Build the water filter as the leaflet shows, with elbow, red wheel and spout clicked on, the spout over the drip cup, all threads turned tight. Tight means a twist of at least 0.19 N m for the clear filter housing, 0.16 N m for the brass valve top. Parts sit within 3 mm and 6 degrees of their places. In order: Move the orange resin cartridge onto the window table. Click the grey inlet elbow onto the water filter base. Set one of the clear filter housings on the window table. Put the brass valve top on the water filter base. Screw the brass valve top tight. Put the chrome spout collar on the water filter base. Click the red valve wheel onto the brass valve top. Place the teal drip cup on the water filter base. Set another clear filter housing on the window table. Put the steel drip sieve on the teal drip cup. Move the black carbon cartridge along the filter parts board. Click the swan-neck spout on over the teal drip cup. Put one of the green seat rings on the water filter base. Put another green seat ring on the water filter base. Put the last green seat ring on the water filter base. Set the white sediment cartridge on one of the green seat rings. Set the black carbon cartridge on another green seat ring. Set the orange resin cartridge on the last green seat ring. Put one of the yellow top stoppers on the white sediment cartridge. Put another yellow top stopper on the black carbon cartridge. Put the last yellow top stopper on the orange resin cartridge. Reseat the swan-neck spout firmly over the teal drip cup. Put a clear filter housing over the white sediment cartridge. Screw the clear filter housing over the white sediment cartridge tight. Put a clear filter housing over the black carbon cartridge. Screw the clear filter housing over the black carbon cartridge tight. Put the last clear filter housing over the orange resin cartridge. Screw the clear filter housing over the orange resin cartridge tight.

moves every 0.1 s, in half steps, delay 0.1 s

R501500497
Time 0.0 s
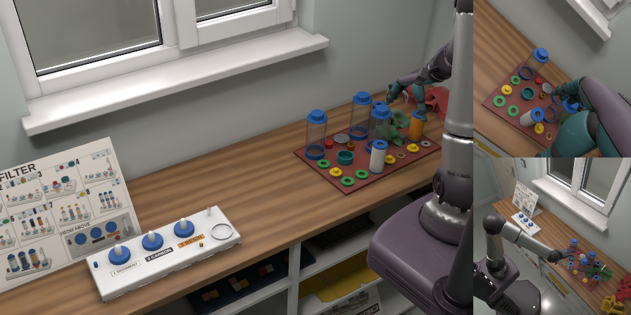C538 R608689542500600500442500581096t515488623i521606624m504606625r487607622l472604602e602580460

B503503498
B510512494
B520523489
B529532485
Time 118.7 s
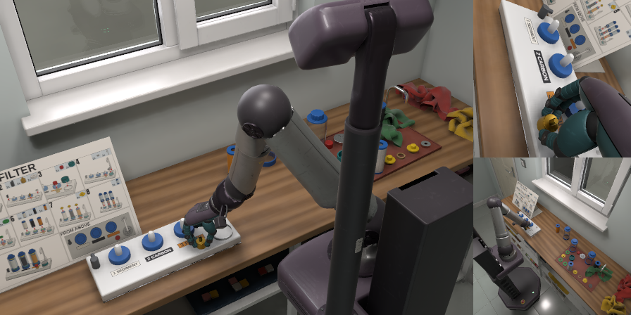C538 R465753486500600499403500525017t516530624i525560625m507563625r490541557l478542551e508625443

R503496498502548499500t502529488i496485494m498484493l500500499
Rt501524491i496488495m498487494r500501499
R504496500500512500500t502527489i496486494m498485493r500501499
Rt503530487i497484493m499484492
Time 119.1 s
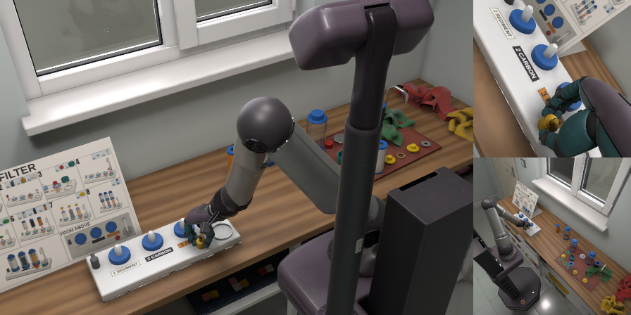C538 R465753486500600500415500552017t516530624i524561625m506563625r490542556l478542551e507625434

Rt503532487i497482493m500483492
hold
R503496501500502500500
R503496501500518500500e494508469
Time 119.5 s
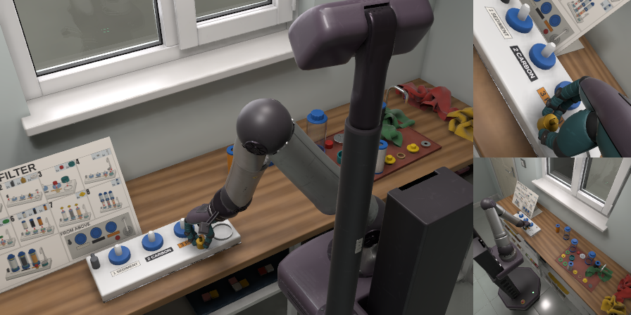C538 R465753486500600500416500554017t517530624i524561625m506563625r490543556l478542550e507626434

R503496501500534500500e492516440
R503496501500544500500e492522429
R503496501500544500500
R503496501500530500500
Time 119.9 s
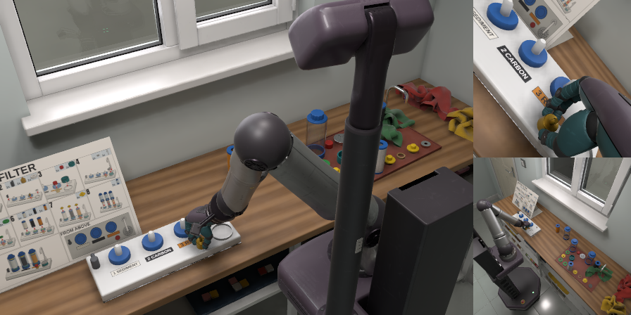C538 R465753486499600500427500569017t517530624i524561625m507562625r490543556l478542550e506628426

hold
hold
hold
Rt501524491i497487495m499487494e502500495
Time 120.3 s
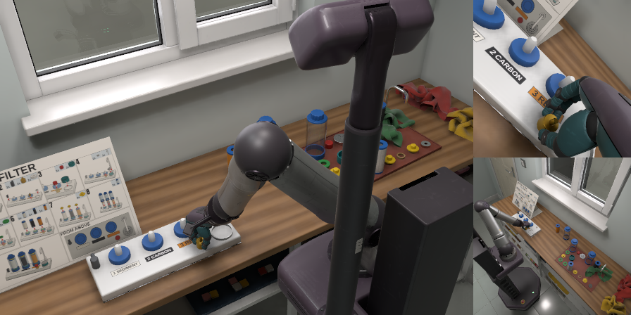C538 R465753486499600500435500576017t516530624i524561625m507562625r490543556l478542550e506630421

R503494501t500509498i499495499m500495499
R503492501t500499500i500501500m500501500
R503492501500494500500t500497500i500503500m500503500
R503492501500472500500t500496499i500505499m500505499
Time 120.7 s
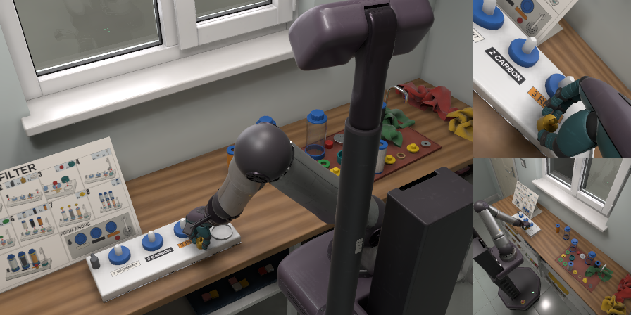C538 R465753486500600500435500576021t517528624i525563626m506564626r490543556l478542550e506630420

R502492499500442500500t499488499i500514499m500513499r500498504l500499503
R502494499500408500500t499488500i499514500m500511500r500499504
R502496499500384500500t499493500i499508500m500507500r500498507l501498506
R503498496499370498500t499499500l501499503
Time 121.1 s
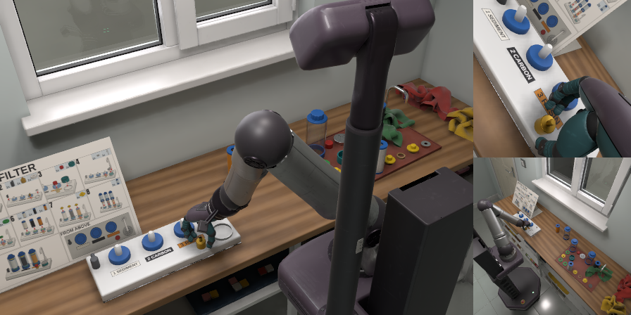C538 R465752486500600501412500547044t516517624i524577625m506576625r490541559l478541553e506628427

R504500495497364499500t499502500i500499500r500500504
R507500496497362499500r500500502l500500502e458534585
R508500498497362499500r500500502e454544574
R508500498497362499500r500500502e454548560
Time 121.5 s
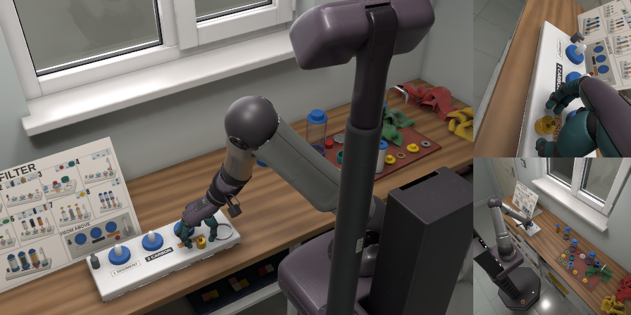C538 R465752486500600501405500470044t515517624i524576625m506576625r490541564l478540557e501630443

R506500499497366499500r500500502l500500502e458550551
R507500501497386499500
R505498502497410499500
R504498500497446499500
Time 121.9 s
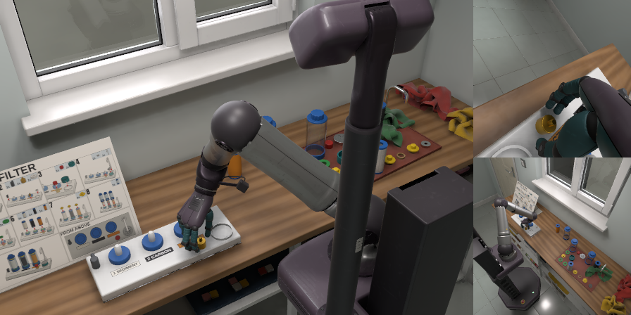C538 R465752486500600501450500414043t515518624i524576625m506576625r490541566l478539559e495637452

R504498500499474498500
hold
R502500499500498500500
hold
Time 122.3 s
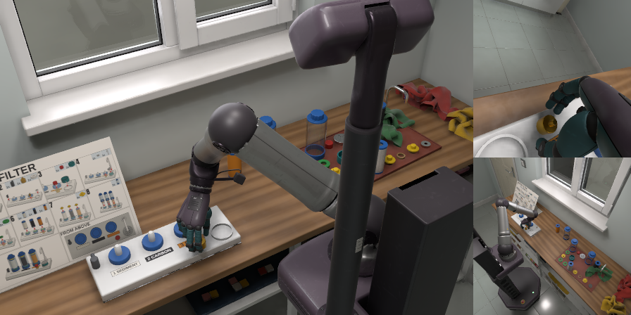C538 R466752486501600500465500406043t515518624i524576625m506576625r490541566l478539559e493640454

hold
Rt500504500i500496500m500495500
R502500499e494506494
R502502499i500496500m500495500
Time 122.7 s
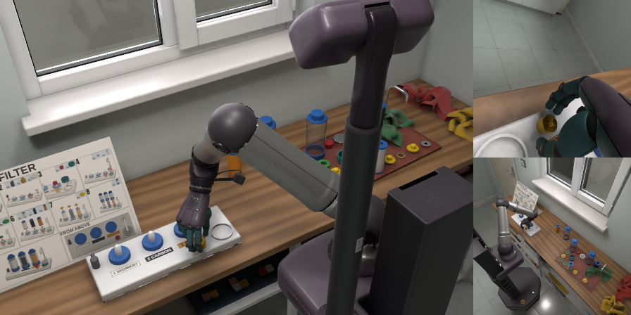C538 R466752486500600500465500406040t515519624i524574625m506574625r490541566l478539559e493640454

Rt500503500i500496500m500495500
R503502498t500503500i500496500m500495500
R503502498i500496500m500495500
Rt500503500i500496500m500495500
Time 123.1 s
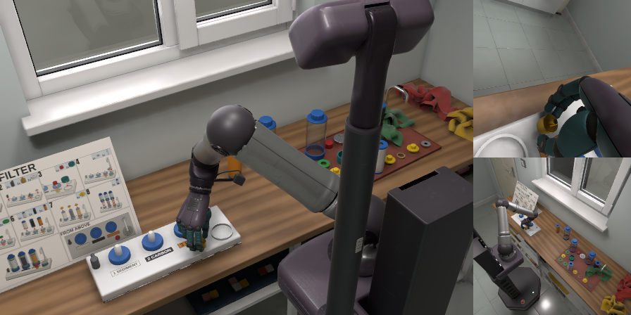C538 R466753486500600500465500406030t515523624i524569625m506567625r490541566l478539559e492641453

R502502499500504500500t500503500i500496500m500495500
R502500499500526500500t500503500i500496500m500495500
R503500501500556500500t500503500i500496500m500500499
R503498501501588502500t500504500i500496500m500501499e524468482
